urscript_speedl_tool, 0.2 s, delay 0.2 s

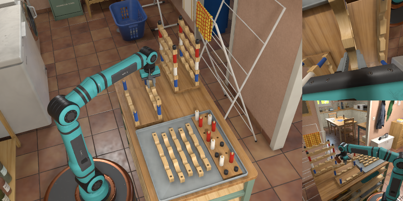R -108 1298 1402, 0 100 0, -96 0 -28, 23. Base. Camera 2300, -6 71 70, 100 8 0

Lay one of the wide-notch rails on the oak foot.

speedl(in_tool([-0.002, 0.002, 0.037, 0.00, 0.00, 0.00]), a=5)
rq_move(255)
set_base([0.000, 0.000, 0.00])
